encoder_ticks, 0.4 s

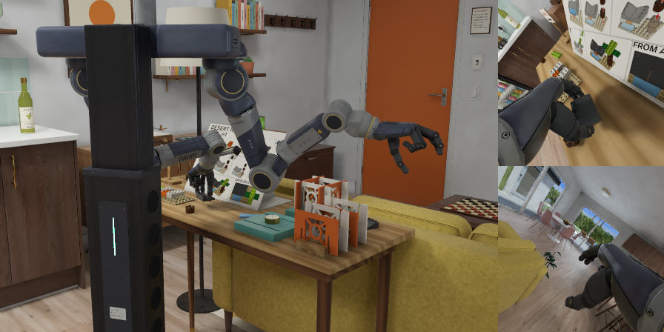R joints 52 29 51 109 2 -58 -25, 79 -728 282, 0 -57 -82, 0 -82 57, 78, tips 15 0 124, 24 93 125, 6 93 125, -10 40 66, -22 39 59. L joints -61 23 17 78 -44 -97 83, 427 -14 49, 0 0 -100, -71 -70 0, 58, tips 15 -11 124, 24 -83 125, 7 -83 125, -10 -41 57, -22 -41 52. Torso joints 630. Base. Camera -1266 -660 523, 94 27 -20, 27 -96 0
2643,2376,2629,3288,2073,1386,1764,78,15,0,124,24,93,125,6,93,125,-10,40,66,-22,39,59,1354,2309,2240,2933,1547,945,2996,58,15,-11,124,24,-83,125,7,-83,125,-10,-41,57,-22,-41,52,630,0,0,2048

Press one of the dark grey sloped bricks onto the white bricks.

2643,2376,2629,3289,2073,1385,1764,78,15,0,124,24,93,125,6,93,125,-10,41,65,-21,39,59,1355,2224,2226,3068,1560,1014,2955,43,17,-43,117,23,-65,122,6,-67,121,-10,-43,56,-21,-41,51,630,0,0,2048
